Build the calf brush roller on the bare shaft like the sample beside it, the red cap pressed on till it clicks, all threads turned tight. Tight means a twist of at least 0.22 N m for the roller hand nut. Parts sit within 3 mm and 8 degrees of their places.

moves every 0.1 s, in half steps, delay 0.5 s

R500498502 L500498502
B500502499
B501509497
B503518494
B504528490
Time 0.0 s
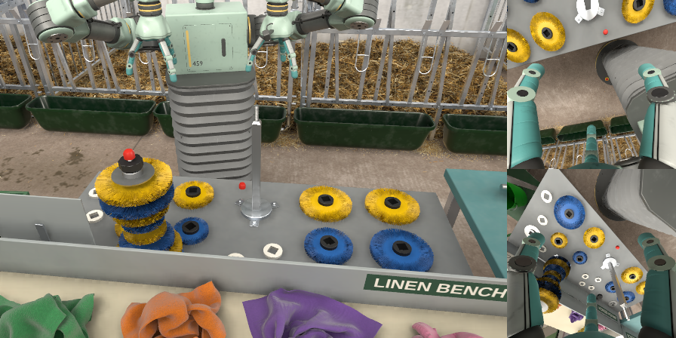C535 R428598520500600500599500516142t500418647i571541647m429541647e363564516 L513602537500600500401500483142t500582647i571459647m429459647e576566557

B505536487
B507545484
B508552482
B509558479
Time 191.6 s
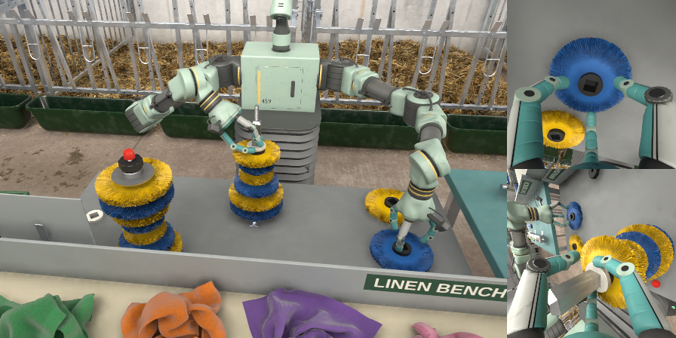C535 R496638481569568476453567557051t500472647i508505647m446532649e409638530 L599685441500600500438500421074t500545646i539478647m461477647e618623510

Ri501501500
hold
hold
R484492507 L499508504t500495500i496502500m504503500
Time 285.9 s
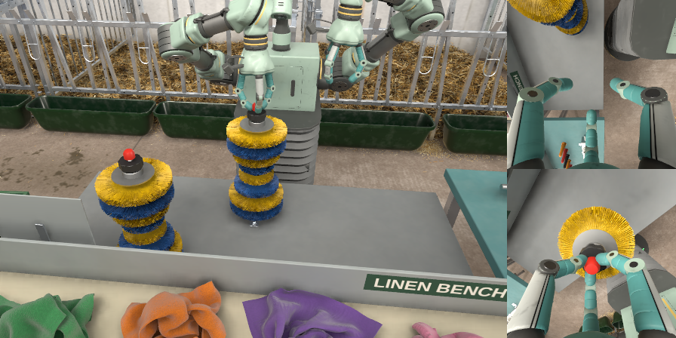C535 R498612488502599489483511598017t500484646i517507644m486506644e441580527 L554598508492600497464500593065t500540647i535480646m465480647e616563540

Ri502502502m498503502
Ri500501501
Rm500500501
hold
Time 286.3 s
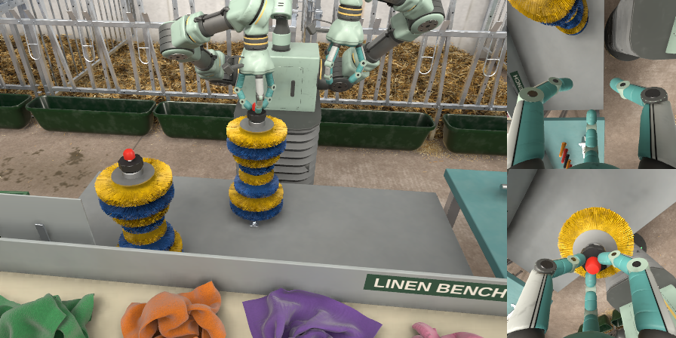C535 R498611487502600492483508598025t500480646i519509645m482509644e443579527 L554598508493600497464500593065t500540647i535480646m465480647e616563541

hold
hold
Rt500505500i496498500m504498500
Ri495498500m505497500
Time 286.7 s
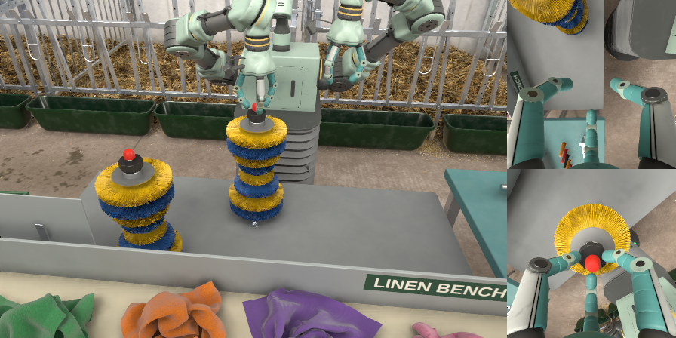C535 R499610488500600500483500599038t500473647i524513647m477514646e446577527 L554598508492600497464500593065t500540647i535480646m465480647e616563541

Rt500505500i495498500m505497500
Rt500505500i495497500m505497500
Rt500505500i495497500m505497500
Rt500505500i495497500m505497500
Rt500505500i499499500m505497500
Rt500501500m505497500
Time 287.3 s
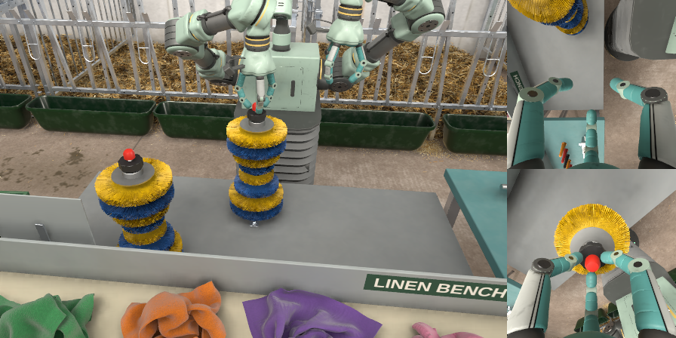C535 R499610488500600500483500599031t500477647i521512647m480512647e446577527 L554598508492600497464500593065t500540647i535480646m465480647e616563541

Rt500506497i491495496m508496496
Rt500516491i478487487m520489487
Rt500521488i472484481m525486481
Ri473485482m524487483
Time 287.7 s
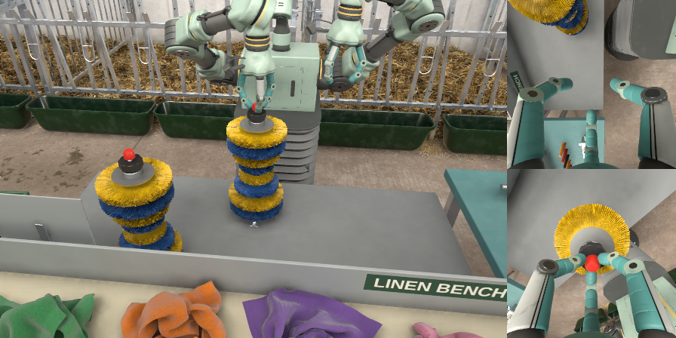C535 R498610488500600500483500599020t500483647i517510647m485508647e446577527 L554598508492600497464500593065t500540647i535480646m465480647e616563541

hold
R497496504500500500500
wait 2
R497494504
hold
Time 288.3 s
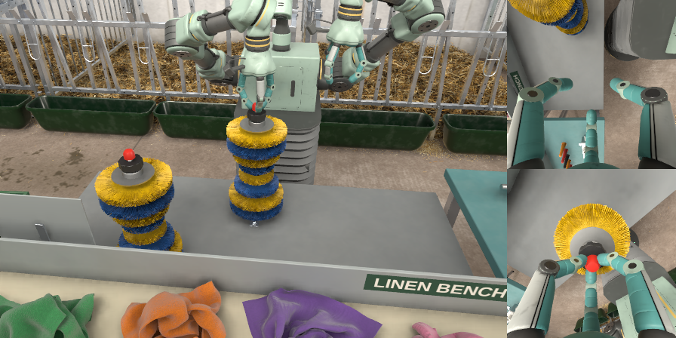C535 R499611488500600500483500599016t500485646i516509647m487507646e446577527 L554598508492600497464500593065t500540647i535480646m465480647e616563541

hold
Rt500521488i471483479m527487480
Rt500524486i469481476m530485477
Rt500526483i466480472m532484473
Rm532484474
Rt500526484
R497492504
hold
R497494504t500514493i481488489m518491489
R497498504t500500499i499500500m501500500
R497500504t500499500i501501500m499501500
Rt500498500i502501500m498501500
Rt500497499i503502499m498501499
Rt500492500i507504500m492505500
R500494502t500485500i511506500m487508500
R500482502t500488501i508505500m489507500
R499466504t500494500
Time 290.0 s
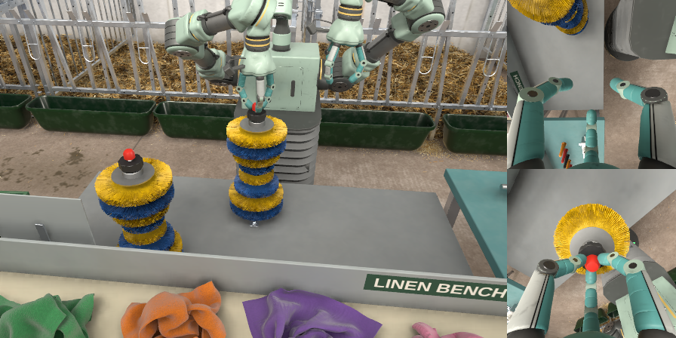C535 R499610488500600500483500599019t500483646i517510647m486507647e446577527 L554598508492600497464500593065t500540647i535480646m465480647e616563541

R499448504t500499500
R499442504
R500444502
R499460504
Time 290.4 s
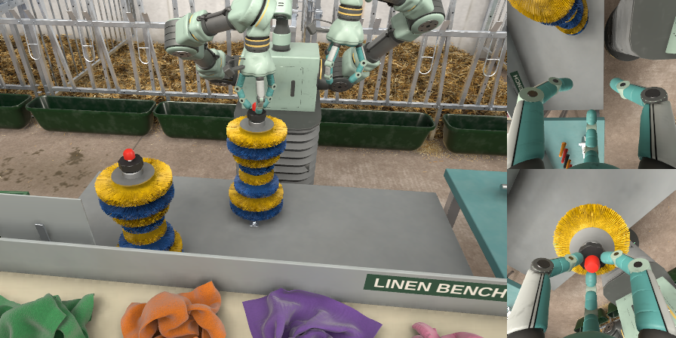C535 R498611488500600500483500599035t500475646i523513647m479511646e446577527 L554598508492600497464500593065t500540647i535480646m465480647e616563541

R498476502
R497488504
hold
hold
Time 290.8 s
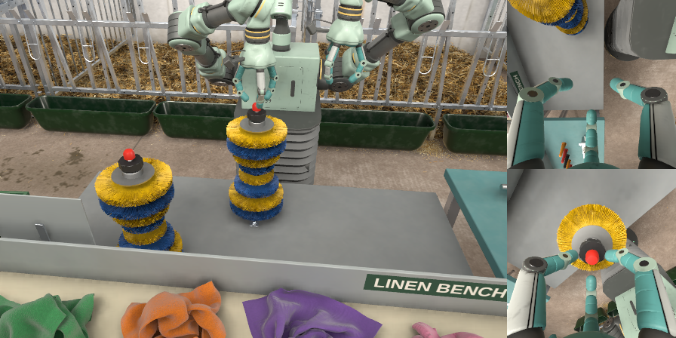C535 R499605488500600500483500599048t500468646i527516647m472516646e449573530 L554598508492600497464500593065t500540647i535480646m465480647e616563541

hold
hold
hold
R497500504
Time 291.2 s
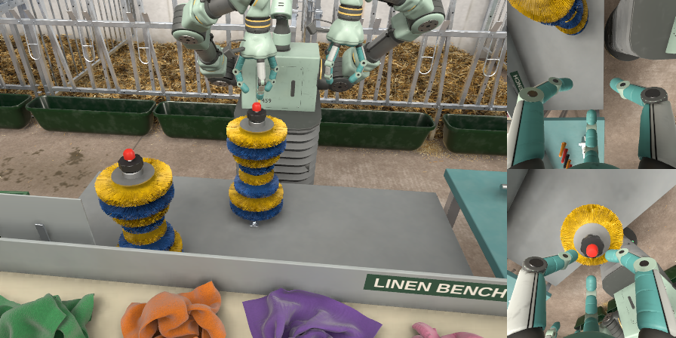C535 R499600488500600500483500599048t500468646i528516647m472516646e452569532 L554598508492600497464500593065t500540647i535480646m465480647e616563541

hold
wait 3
R488492508t500491500i508504500m493505500 Lt500508500i507496500m493496500
R477486514t500482500i515508500m485509500 Lt500516500i514492500m486492500
R454480528t500476500i521512500m479512500 Lt500523500i521488500m479488500
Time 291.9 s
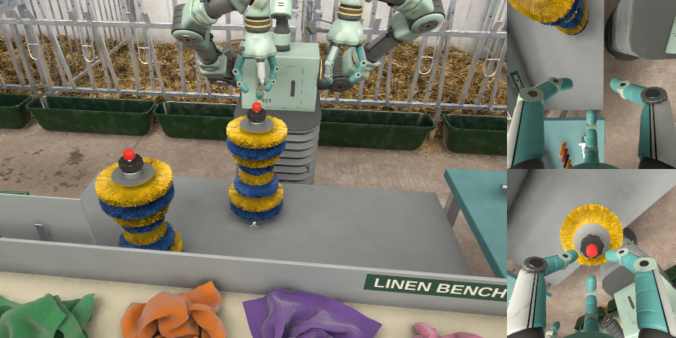C535 R499600488500600500483500599048t500468646i528516647m472516646e452569532 L554598508492600497464500593065t500540647i535480646m465480647e616563541

R431480543t500474500i524514500m476514500 Lt500526500i524487500m477486500
R411478555t500476500i524514500m476514500 Lt500527499i524486499m476486499
R397480563t500476500i522513500m479512500 Lt500517499i517491499
R390478568t500485500i516509499m484509499 Lt500508500
R390480568e408484573 Lt500503500
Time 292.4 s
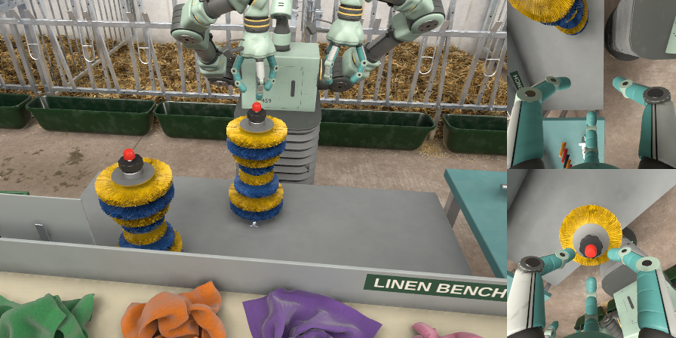C535 R498599488500600500483500599062t500460647i534519647m466519646e451569532 L554598508492600497464500593078t500547647i540477647m460477647e616563541

R395480564t500494500e417480579
R406482560t500497500
R424484549
R442488538
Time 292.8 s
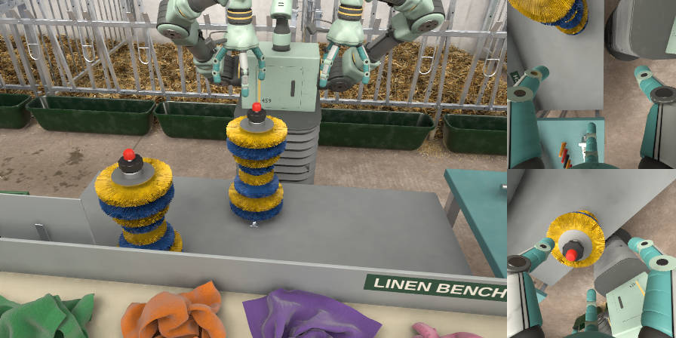C535 R486596495500600500483500599128t500428647i563536647m438536647e438567538 L554598508492600497464500593142t500579647i568461647m432461647e616563541

R466492522
hold
hold
hold
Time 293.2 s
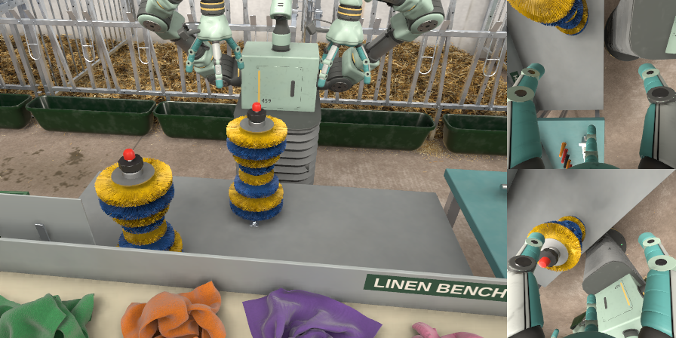C535 R469594505500600500483500599142t500417647i571541646m429541646e424565550 L554598508493600497464500593142t500582647i571459646m429459646e616563541

hold
hold
hold
hold
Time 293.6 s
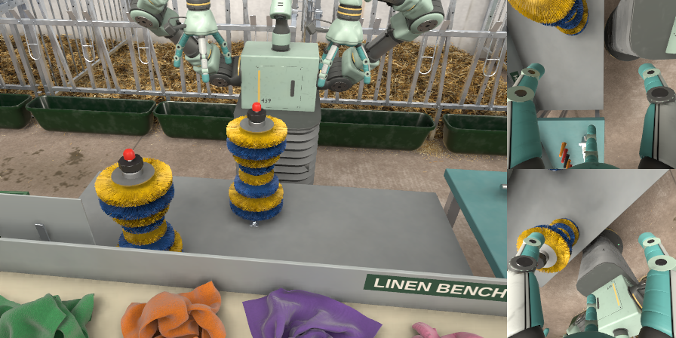C535 R462592510501600500483500599142t500418647i571541646m429541646e419564556 L553598508493600497464500593142t500582647i571459646m429459646e616563541

R502498502
hold
hold
R502498502
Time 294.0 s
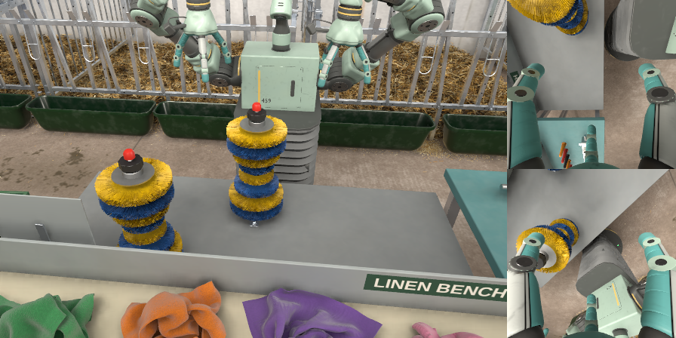C535 R462592510500600500483500599142t500418647i571541646m429541646e419564556 L554598508493600497464500593142t500582647i571459646m429459646e616563541

hold
hold
hold
hold
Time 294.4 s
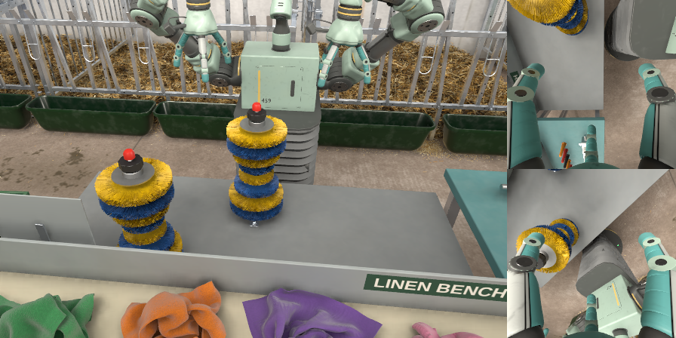C535 R462592510500600500483500599142t500418647i571541646m429541646e419564556 L554598508493600497464500593142t500582647i571459646m429459646e616563541

done
